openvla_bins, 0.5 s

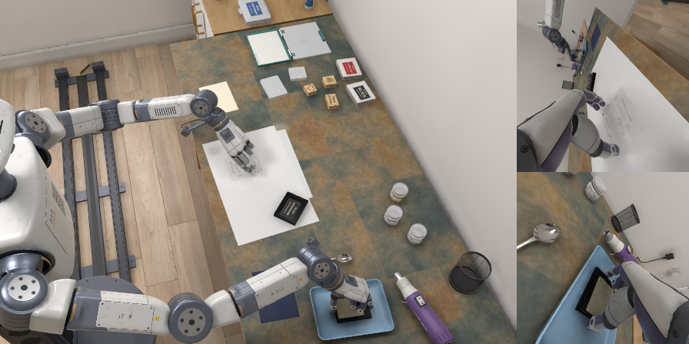R 246 360 1346, 5 82 56, 99 -12 7, 61, tips 15 -4 124, 16 100 125, 6 45 62, -11 42 56, -22 42 51. L -43 -46 1623, 47 39 79, -39 -72 58, 79, tips 15 0 124, 24 -94 125, 6 -94 125, -10 -40 66, -21 -39 60. Base. Camera 1321, -1 -58 -81

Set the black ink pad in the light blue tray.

128 128 128 128 128 128 182 128 105 127 128 148 125 128 128 129 128 127 129 128 128 129 128 128 128 128 128 128 210 128 128 128 128 128 128 128 128 128 128 128 128 128 128 128 128 128 128
